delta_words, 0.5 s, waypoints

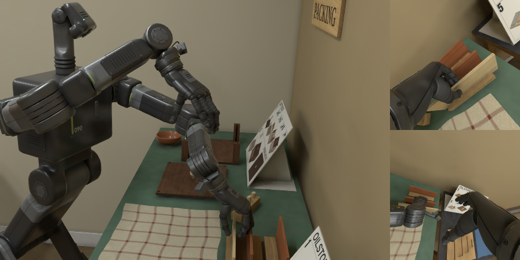R 7 333 1037, 0 100 0, 89 0 -46, 96, tips 15 -12 123, 21 106 124, 4 106 125, -13 107 122, -28 104 102. L 135 673 1084, 0 100 0, -97 0 23, 21, tips 15 -29 124, 21 -64 126, 4 -64 125, -13 -65 122, -27 -67 110. Base. Camera 766, 1 32 95, 100 -3 0

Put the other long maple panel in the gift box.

R right 0 L right 0 tipaway 0 close 11t500495500i501508499m500504500r500505500l500506500 B500500500
